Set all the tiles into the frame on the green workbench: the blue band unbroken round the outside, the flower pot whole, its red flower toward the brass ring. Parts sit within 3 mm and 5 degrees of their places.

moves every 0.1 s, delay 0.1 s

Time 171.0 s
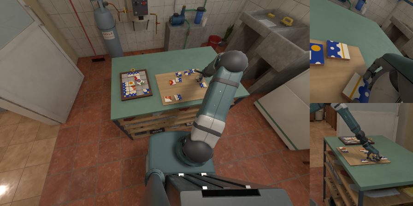C560 R601675420488599508555500584029t516516607i516577608m507543574e570563331

Rm500500498
Rt500504499i500495498
hold
Rm500500499
Rt500505499i501495499m500500499
Ri501494499m500500498
R500500500t500506499
R500499500t500507498i501493498
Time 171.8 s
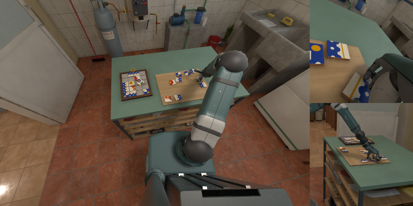C560 R601675420488599508555500584029t516517607i516578608m507543570e570563331

Rt500508498i501492498m500500499
R500498500i501491498
R500497500t500509497i501490497m500501499
R499496500
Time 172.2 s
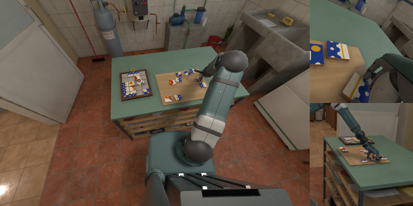C560 R601675420488599508555500584028t516517607i516578608m507544569e570563330

R497492501t500510497i502489496m500500499
R493488502500499500500i502488496
R480488506500496500500t500511497i502487496
R466491510499493500500m500500499
